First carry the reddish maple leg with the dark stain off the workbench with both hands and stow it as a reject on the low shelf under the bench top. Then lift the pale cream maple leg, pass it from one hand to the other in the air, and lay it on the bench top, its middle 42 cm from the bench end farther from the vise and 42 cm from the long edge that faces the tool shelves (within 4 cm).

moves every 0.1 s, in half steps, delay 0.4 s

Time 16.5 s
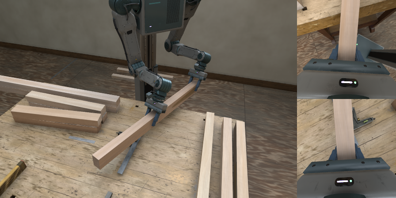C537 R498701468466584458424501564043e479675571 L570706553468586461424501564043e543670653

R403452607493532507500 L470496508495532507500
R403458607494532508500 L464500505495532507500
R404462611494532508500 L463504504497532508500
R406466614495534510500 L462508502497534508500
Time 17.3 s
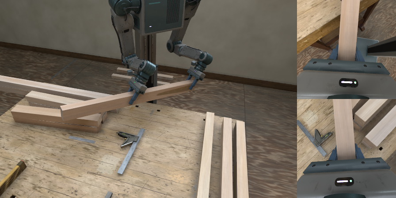C537 R467688499447578467448501585043e465673597 L562704556450580468448501586043e546671652

R434510633504538510500 L463544501505538509500
R444528632505538509500 L467556503507538507500
R454542631507536507500 L472566501508538506500
R465556629510536505500 L477576505510536505500
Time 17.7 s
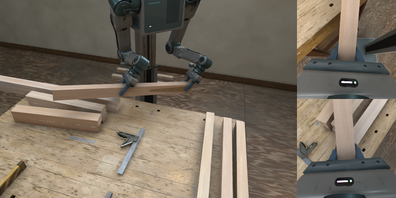C537 R454685516438575476464500593043e456667611 L556707556441577477464500593043e544672646

R475568625511536503500 L483582505511536503500
R485576621513534502500 L488586508513534502500
R493584617513532502500 L494588508514532501500
R503588613514532501500 L498590510516532499500
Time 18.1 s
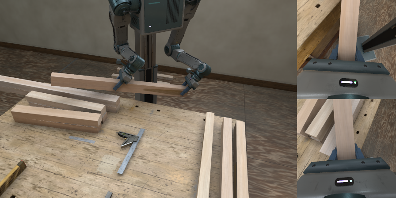C537 R443691539432573494486496599043e447657627 L550716555434575494486496599043e542673636

R507590609513530499500 L499592511514530498500
R512592605514530498500 L501590510514530498500
R515590600513528496500 L502588511513528496500
R517582587511524498500 L502578511513524496500
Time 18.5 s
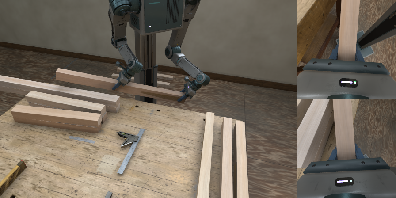C537 R440704557431572511504489599043e444651634 L549730556434574511504489599043e544674627

R516568574510520496500 L502566511510520496500
R516548556507514499500 L502548509509516498500
R512530540504510499500 L501532507
R509514525503506500500 L500518506
